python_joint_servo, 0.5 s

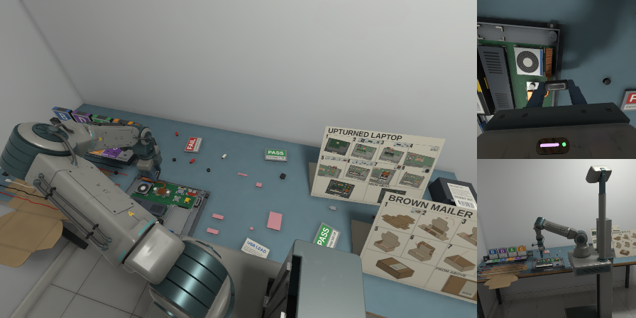R joints 13 64 -48 96 62 50 82, 440 -386 63, 1 0 -100, 17 -99 0, 45. Torso joints 606. Base. Head -74 49. Camera -56 75 815, 18 -64 -75, -96 -27 0
arm.servo_j([0.225, 1.125, -0.843, 1.677, 1.082, 0.870, 1.425])
arm.gripper.move(0.045)
torso.move(0.606)
base.move(0.000, 0.000, 0.000)
head.move(-1.299, 0.851)

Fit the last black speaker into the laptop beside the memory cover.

arm.servo_j([-0.047, 1.118, -0.853, 1.722, 1.099, 0.861, 1.801])
arm.gripper.move(0.041)
